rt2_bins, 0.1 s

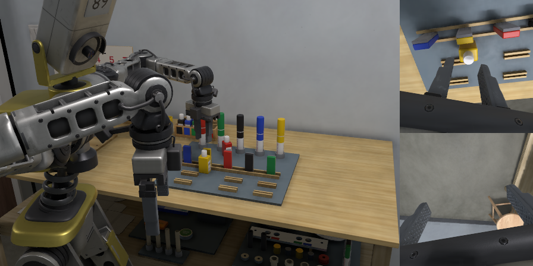R 302 -364 1127, 0 0 -100, 0 100 0, 110. L 341 333 958, 0 1 -100, 78 -62 0, 36. Base. Camera 423 -987 1524, -7 92 -38, 100 6 -4

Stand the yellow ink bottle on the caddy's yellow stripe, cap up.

0 128 128 128 128 128 128 0 128 127 124 128 128 128 172 128 128 128
